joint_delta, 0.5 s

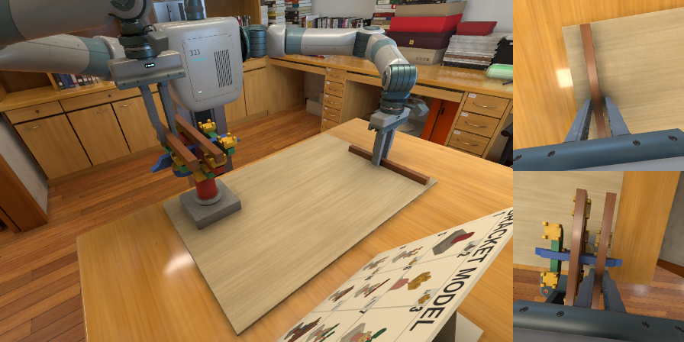R joints 120 58 -100 124 -69 94 -113, 464 -295 989, 0 0 -100, -2 -100 0, 17. L joints 87 45 -95 91 87 -83 45, 655 299 767, 0 0 -100, -1 -100 0, 30. Torso joints 577. Base. Camera 1012 -413 1223, -70 45 -56, 58 81 -7

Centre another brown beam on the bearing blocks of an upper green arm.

R494503499506493495502492 L499501500500499501500500 B500500500
